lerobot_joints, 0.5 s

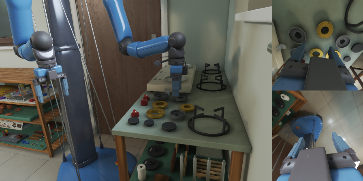R joints 2 -36 141 0 -105 -2, 215 -220 129, 0 0 -100, 0 -100 0, 94. L joints 2 12 90 0 -103 27, 510 229 85, 0 0 -100, 48 -88 0, 77. Torso joints 738. Base. Camera 1010 -464 384, -71 63 -32, 68 73 -7
{"right_j1.pos": 1.8, "right_j2.pos": -35.6, "right_j3.pos": 140.7, "right_j4.pos": 0.0, "right_j5.pos": -105.0, "right_j6.pos": -1.8, "right_grip.pos": 100, "left_j1.pos": 1.6, "left_j2.pos": 12.2, "left_j3.pos": 90.4, "left_j4.pos": -0.2, "left_j5.pos": -102.8, "left_j6.pos": 26.9, "left_grip.pos": 82, "t1.pos": 737.9, "forward.pos": 0.0, "left.pos": 0.0, "turn_left.pos": 0.0}

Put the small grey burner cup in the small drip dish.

{"right_j1.pos": 1.7, "right_j2.pos": -35.7, "right_j3.pos": 140.7, "right_j4.pos": 0.0, "right_j5.pos": -105.0, "right_j6.pos": -1.7, "right_grip.pos": 100, "left_j1.pos": -8.2, "left_j2.pos": 23.4, "left_j3.pos": 70.8, "left_j4.pos": -0.1, "left_j5.pos": -94.0, "left_j6.pos": 34.8, "left_grip.pos": 82, "t1.pos": 737.9, "forward.pos": 0.0, "left.pos": -0.1, "turn_left.pos": 0.0}
